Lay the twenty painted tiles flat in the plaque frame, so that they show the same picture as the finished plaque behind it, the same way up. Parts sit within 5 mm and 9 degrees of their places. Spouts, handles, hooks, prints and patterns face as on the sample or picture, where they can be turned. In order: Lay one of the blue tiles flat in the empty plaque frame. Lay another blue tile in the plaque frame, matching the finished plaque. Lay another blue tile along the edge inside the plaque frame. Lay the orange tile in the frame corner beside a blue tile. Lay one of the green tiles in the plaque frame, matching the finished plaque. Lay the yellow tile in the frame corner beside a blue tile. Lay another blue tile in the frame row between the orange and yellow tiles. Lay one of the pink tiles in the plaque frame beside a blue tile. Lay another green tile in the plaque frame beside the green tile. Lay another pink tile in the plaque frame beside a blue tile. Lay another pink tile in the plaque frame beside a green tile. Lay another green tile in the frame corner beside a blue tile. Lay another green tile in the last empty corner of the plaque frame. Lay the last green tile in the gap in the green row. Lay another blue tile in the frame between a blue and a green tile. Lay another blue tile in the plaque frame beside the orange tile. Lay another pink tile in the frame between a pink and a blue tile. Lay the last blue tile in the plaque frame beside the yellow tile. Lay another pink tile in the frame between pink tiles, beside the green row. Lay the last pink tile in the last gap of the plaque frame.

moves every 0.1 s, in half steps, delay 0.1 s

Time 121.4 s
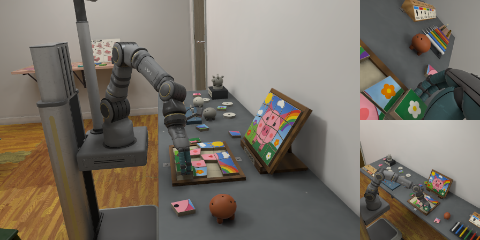C520 R498595422501600500509500400040t513511604i520564605m506563605e450524510

R501508499
R501512499500498500500
R500516500
R500516500
hold
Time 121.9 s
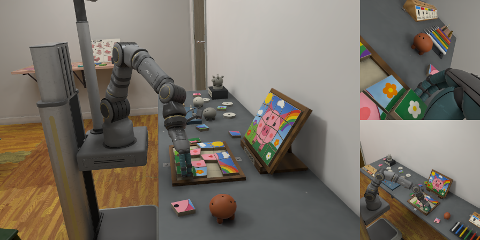C520 R498597422501600501510500401040t513511604i520564605m506563605e450525509

hold
hold
hold
R500500500t500506500i500497500m500497499
R500502500500502500500t501500500i500499500m500499500
Rt500499500i500501500m500501500
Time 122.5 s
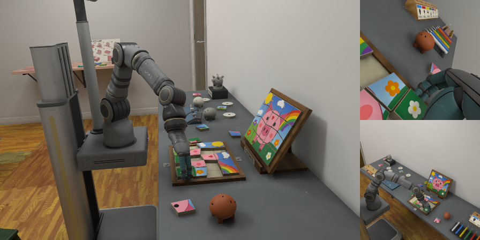C520 R498598422501600500510500401041t513510604i520564605m506564605e450525509

R501498501t500499500i500502500m500502500
R501494501t500498500i500503500m500503500
R500488500t500498500i500503500m500503500
R500480500t500495500i500507500m500508500
R501468499t500497500
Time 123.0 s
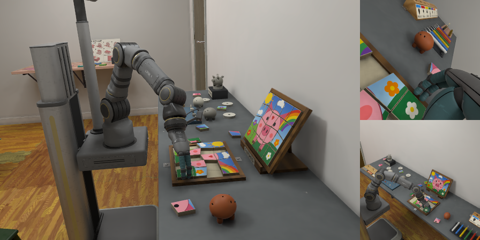C520 R498597422501600501509500400047t513507604i520567605m506567605e450525509

R503444500
R501420501
R501398501
R498388507500498500500
R496392525500494500500
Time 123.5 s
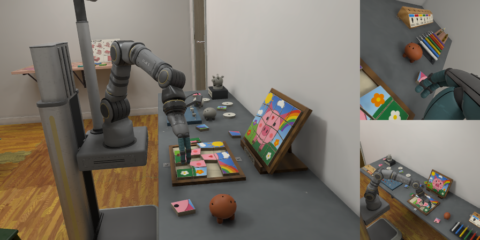C520 R498583422502600500509500400055t513505604i521573605m506573605e448523511

R495400554500490500500
R493424590500482500500
R495450619500478500500
R500476633501472501500
R507492635501472501500
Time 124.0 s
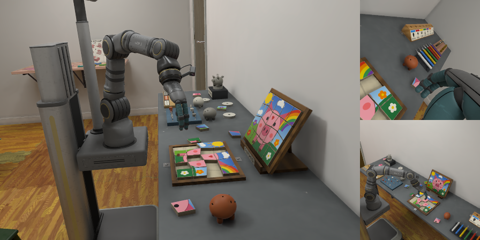C520 R497565438502600500520500402055t513505604i521573605m506573605e439518521

R515500628501470501500
R523502623501470501500
R531500613501470501500
R540500605501470501500
R548500594500470500500
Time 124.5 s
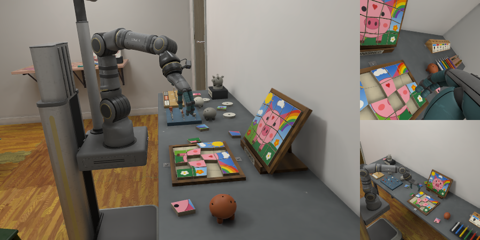C520 R501565464501600500541500409055t513505604i521573605m506573605e425516533

R557500589501470499500
R567500579501470499500
R573500571503470500500
R582500563501470501500
R590500556500470500500
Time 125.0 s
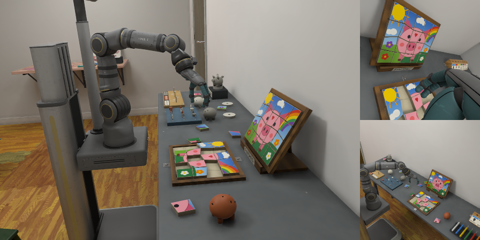C520 R514565482501600501560500420055t513505604i521573605m506573605e424516534

R599500548500470500500
R607500540500470500500
R615502530500470500500
R624502522501470499500
R631502512501470499500
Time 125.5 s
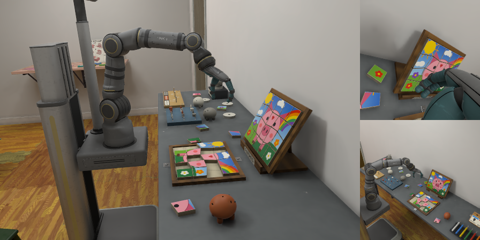C520 R536565491500600501576501435055t513505604i521573605m506573605e438517529

R637506507501472499500
R630522500499474499500
R613544496500478497500
R579574495500484497500e565548470
R547596495
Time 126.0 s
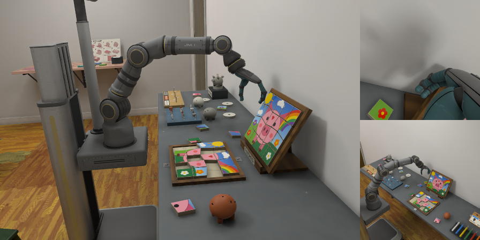C520 R563569492500600501587501451055t513505604i521573605m506573605e461527521

R520606495
R506602497
R501582499
R499558499
R500530500
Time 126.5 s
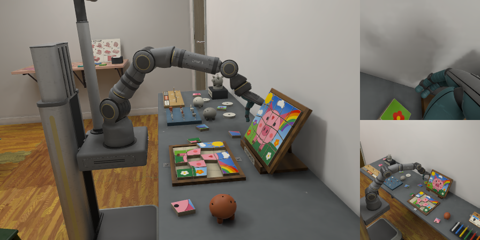C520 R567590492500600502588500453055t513505604i521573605m506573605e467531518

hold
R500502500
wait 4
R499500499
hold
hold
hold
R500512497t500503500i499498500m499498500
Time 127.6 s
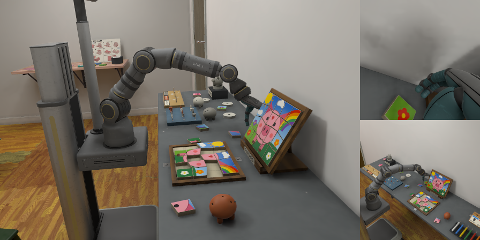C520 R567592492500600502588500453055t513505604i521573605m506573605e467532518

R500524497t500506500
R500538497t500502500
R500540500m500499500
R500532500t500499500
R500522500
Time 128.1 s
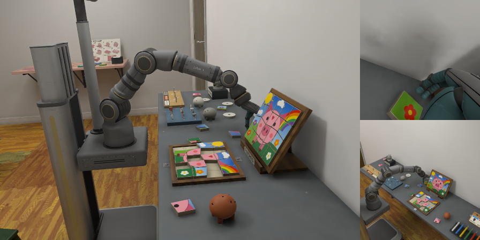C520 R567598491500600501588500453050t513508604i520571605m505572605e468532518

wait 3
R500500500
hold
Rt500503500i500497500m500497500
Rt500505500i500495500m500495500
Rt500505500m500495500
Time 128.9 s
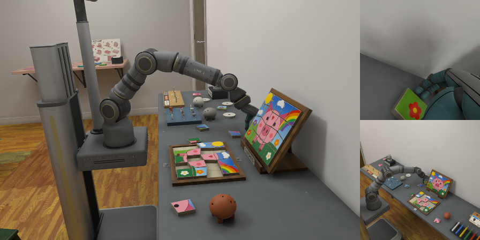C520 R567600491500600501588500453048t513509604i520570605m505570605e468533518

Rt500505500i500495500m500495500
Rt500504500i500495500m500495500
Rt500504500i500495500m500495500
Rt500501500i501500500m500499500
Rt500506499i500499499m500498499
Rt500511499i500497500m500497499
Rt500512498i499496499m500496498
R500498500i499494500m500494499
